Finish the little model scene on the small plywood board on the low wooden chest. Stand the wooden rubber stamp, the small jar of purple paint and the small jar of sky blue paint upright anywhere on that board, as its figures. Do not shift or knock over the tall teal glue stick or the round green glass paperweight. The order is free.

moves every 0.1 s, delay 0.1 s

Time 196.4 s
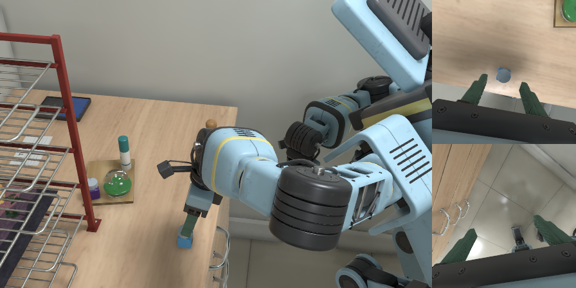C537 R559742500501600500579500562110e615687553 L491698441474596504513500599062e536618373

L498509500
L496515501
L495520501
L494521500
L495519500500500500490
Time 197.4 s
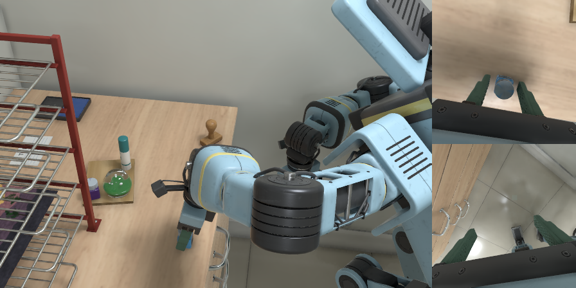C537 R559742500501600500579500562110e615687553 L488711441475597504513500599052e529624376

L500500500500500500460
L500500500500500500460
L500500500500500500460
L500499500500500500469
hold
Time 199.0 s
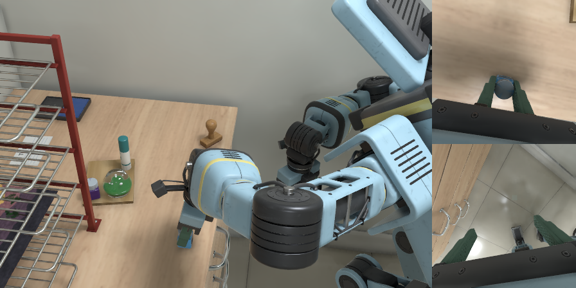C537 R559742500501600500579500562110e615687553 L488711441475597504513500599030e529631372

Le499519493
Le499519494
Le499517495
Le499516496
Le499516497
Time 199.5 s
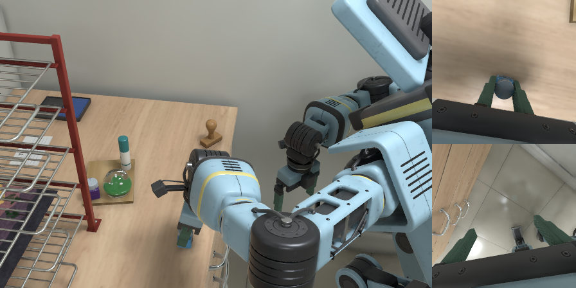C537 R559742500501600500579500562110e615687553 L488711441475597504513500599030e529641369

L500501500e499516498
Le500515497
Le500514498
Le500512498
Le499512500
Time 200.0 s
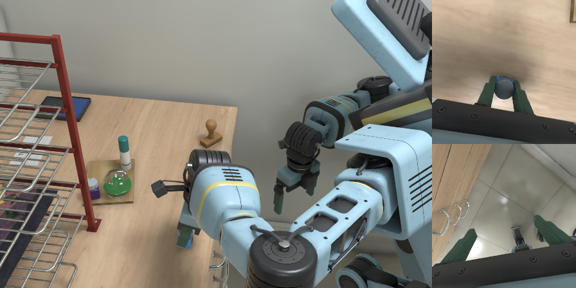C537 R559742500501600500579500562110e615687553 L488711441474597504513500599030e529649367

L501492500
L500482500499501500500e500505499
L496470504499500500500
L491461510500498500500
L481466520500496500500
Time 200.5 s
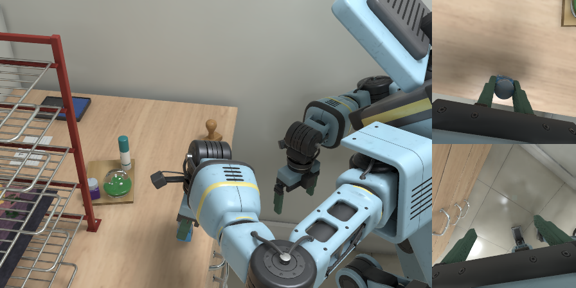C537 R559742500501600500579500562110e615687553 L486699443474597503513500599030e526652369

L471477530500494500500
L466484536500492500500
L465487537500492500500
L465490537500492501500
L464491538500491501500e474505550
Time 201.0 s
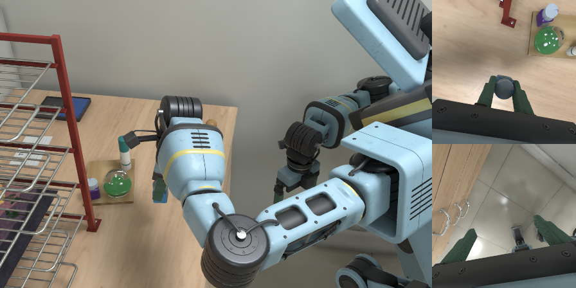C537 R559742500501600500579500562110e615687553 L468689461475597499499500600030e508657392

L464491537500491501500
L464490537500491501500
L464493537500491501500
L463494537500491502500
L464495536500491502500
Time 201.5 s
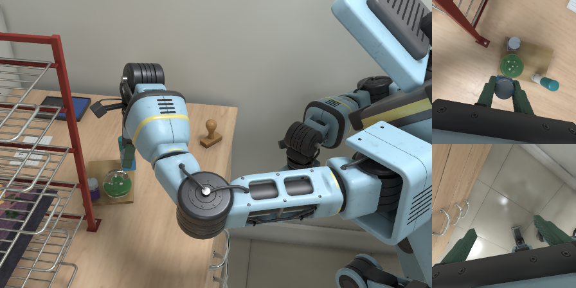C537 R559742500501600500579500562110e615687553 L449685480476597495483501599030e498657422

L466497534500492501500e500490555
L470498530500494501500e504487550
L477501522500495502500
L481503517500496502500
L482504516500497501500
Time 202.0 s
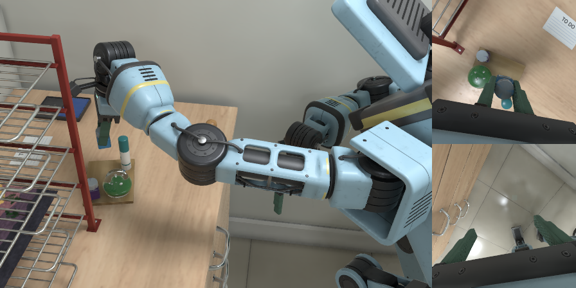C537 R559742500501600500579500562110e615687553 L433685496476597492470501595030e499652448

L484506516500497501500
L487517512500497501500
L489528508500497501500
L492527504500498501500
R500500500 L497519502500499501500
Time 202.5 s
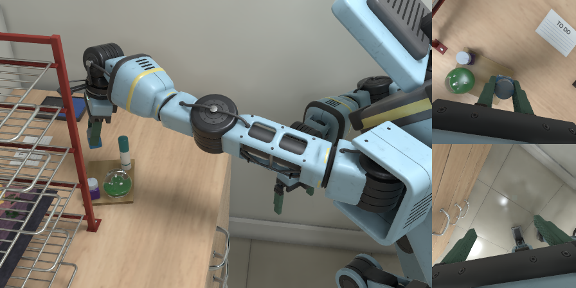C537 R559742500501600500579500562110e615687553 L427695502476597491465500594030e505651467

L499510500
hold
R500500500
hold
hold
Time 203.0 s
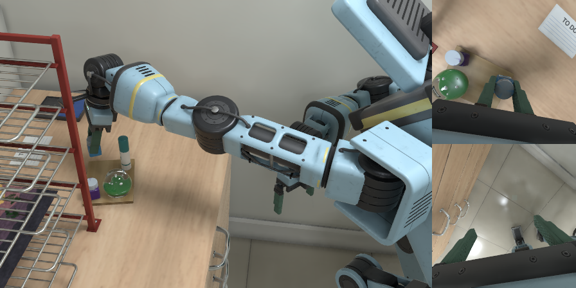C537 R559742500501600500579500562110e615687553 L427697502476597491464500593030e505653466

hold
L500504500
L499509500500499500500
L499514500
L500517501
L499518499
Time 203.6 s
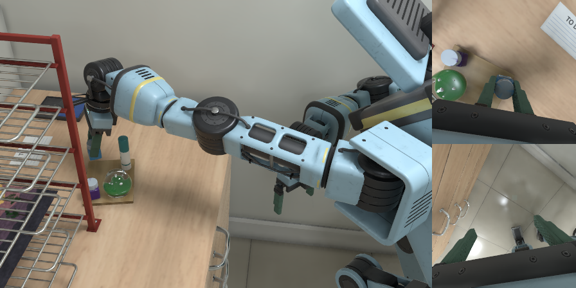C537 R559742500501600500579500562110e615687553 L426702502476597490464500593030e505656467

L499517500
L500512500
L500507501
L500504500
L501502500500500500517
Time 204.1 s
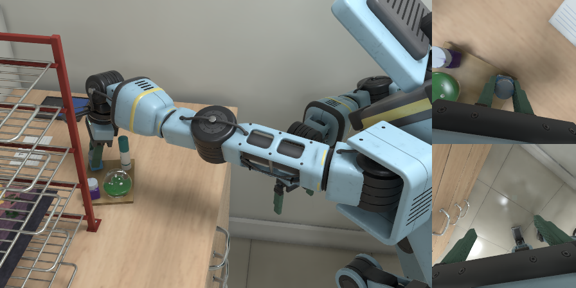C537 R559742500500600500579500562110e615687553 L426709502476597490464500593030e505659466

L500503499500500500500
hold
hold
L500499500
hold
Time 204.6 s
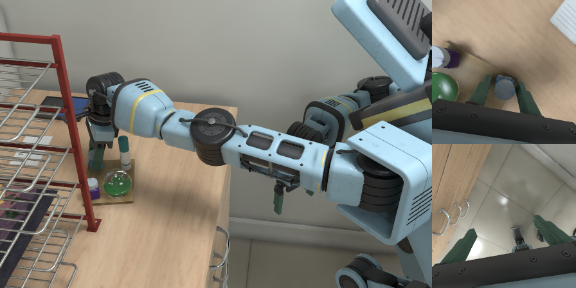C537 R559742500501600500579500562110e615687553 L426709502476597490464500593047e504659465

hold
hold
L500491500
L500481500
L501476500500501500500
L501476500500501499500
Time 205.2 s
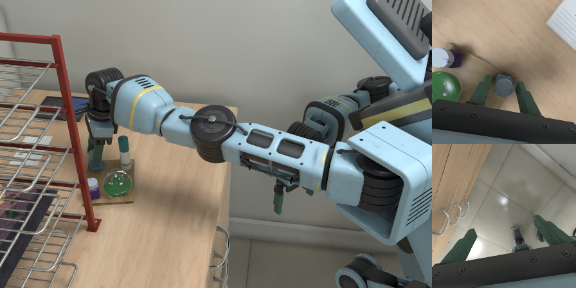C537 R559742500501600500579500562110e615687553 L426704502476597491464500593047e504656465

L500475499500501499500e513476522
L504474501500502499515e505483509
L508473503501502498500e494493485
L511474502501503498500e487498474
L516477503500503498500
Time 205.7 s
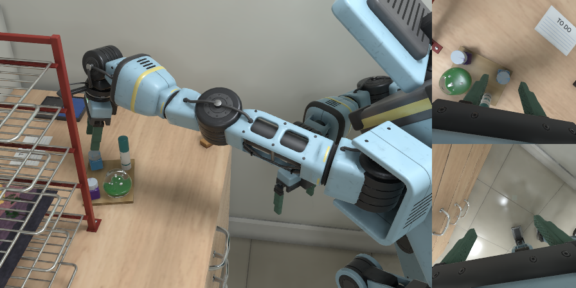C537 R559742500501600500579500562110e615687553 L428689503478597492467500594062e504649464

L523484505501503497500
L528491505501504497500
L531495505501504497500
L539497507501505496500
L547499509501507495500
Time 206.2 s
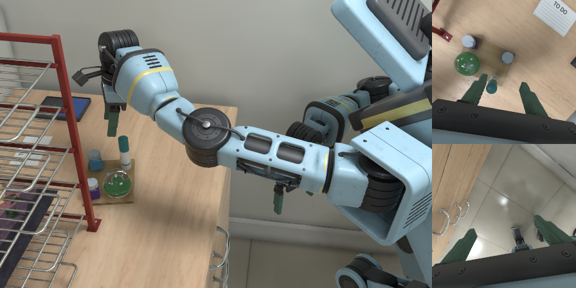C537 R559742500501600500579500562110e615687553 L443682506481598495474500597062e499654450

L549501512501507495500e496506486
L549502515501507495500e498497489
L549502517501507494500e499491494
L549502519500507494500e501491500
L547502522500507494500e502489507
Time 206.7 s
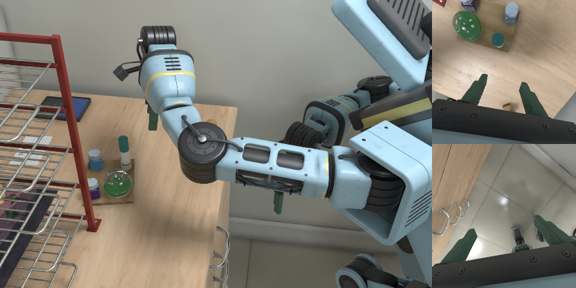C537 R559742500501600500579500562110e615687553 L470683513489599499487500599062e498653445

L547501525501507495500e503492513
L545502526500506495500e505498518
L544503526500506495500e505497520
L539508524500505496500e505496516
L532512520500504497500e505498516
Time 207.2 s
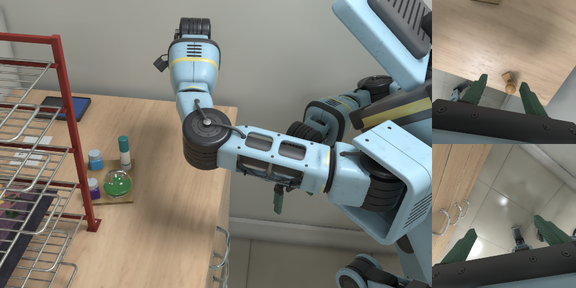C537 R559742500501600500579500562110e615688553 L494685527498600500500500600062e501650454

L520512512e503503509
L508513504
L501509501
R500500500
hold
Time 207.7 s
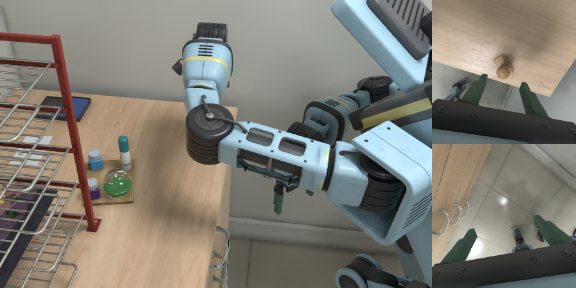C537 R559742500501600500579500562110e615687553 L501690532500600500502500600062e501651457

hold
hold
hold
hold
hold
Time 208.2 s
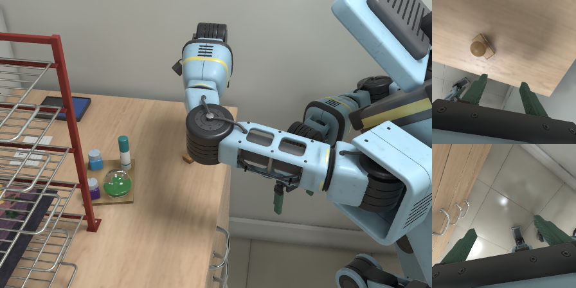C537 R559742500501600500579500562110e615687553 L501690532500600500502500600062e501651456

L498500494501502503500
L495500487501503506500
L493499481501505510500
L492499479501507513500
L491499479502508514500
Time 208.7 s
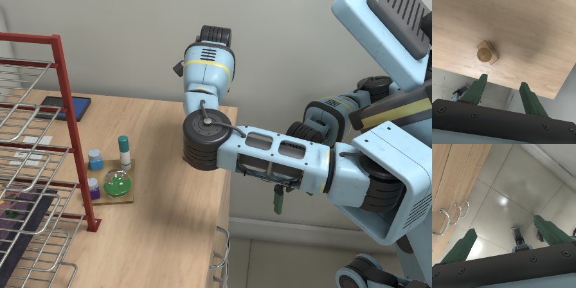C537 R559742500501600500579500562110e615687553 L499690524485599502510500600062e499651448

L490500479502507515500
L489504481502507515500
L488509483503507514500
L487517491502506510500e498505482
L487523499501504506500e499506491
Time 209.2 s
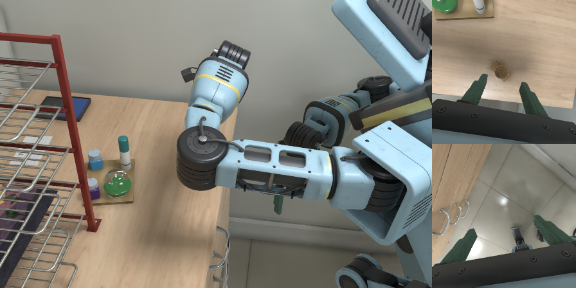C537 R559742500501600500579500562110e615687553 L493694515462592510523500597062e497653435

L488524503501501503500
L490522502500500501490
L493516502
L496510502
L498505501
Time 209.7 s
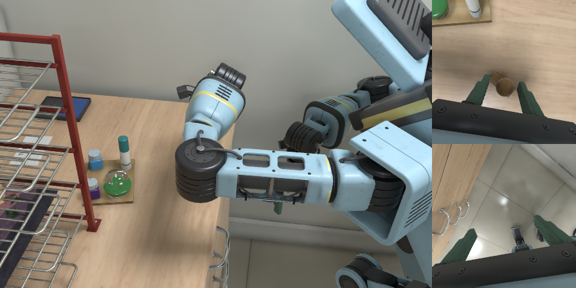C537 R559742500501600500579500562110e615687553 L488704516459591510525500597052e497657435

L499501500
hold
L500500500501500500460
L500500500501500500460
L500500500500500500460
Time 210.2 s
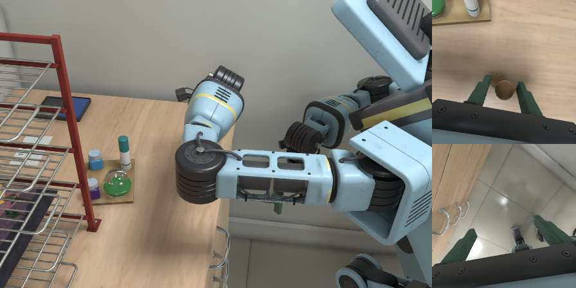C537 R559742500501600500579500562110e615687553 L488704516459591511525499597031e497657434

L500500500500500500464
hold
hold
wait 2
L500490500499500500500
L499479499
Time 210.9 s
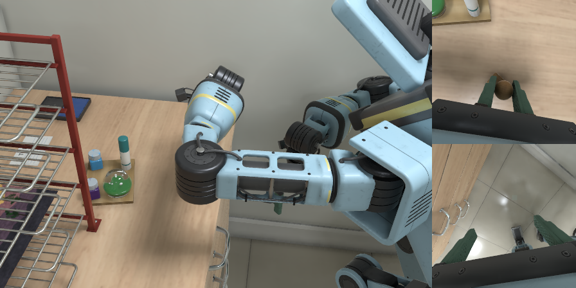C537 R559742500501600500579500562110e615687553 L488701516459591510525500597030e497656434

L493469495
L485464488e500486488
L475467480e501487480
L467473475e501492475
L462478473500501501500e501496476
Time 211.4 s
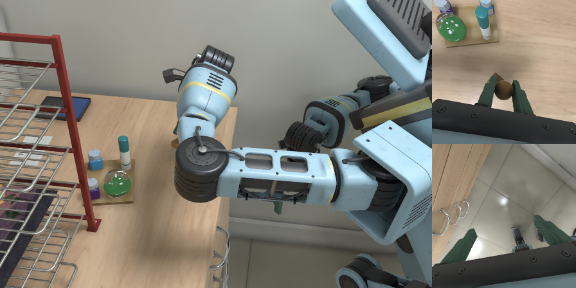C537 R559742500500600500579500562110e615687553 L475685506459591510525500597030e498650427

L460481473e502496477
L460479477
L459477479500501500500
L457481484
L454480487
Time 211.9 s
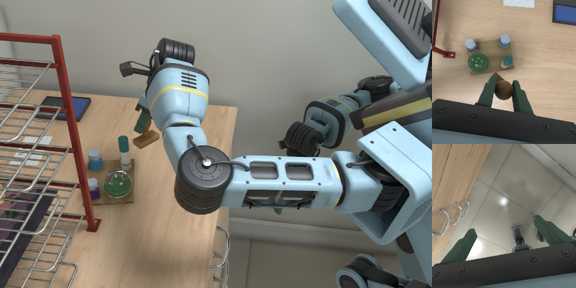C537 R559742500501600500579500562110e615687553 L455675495460591511527500596030e499648419

L454482489
L454488491500501501500
L461509493
L471529495e499506502
L484539497
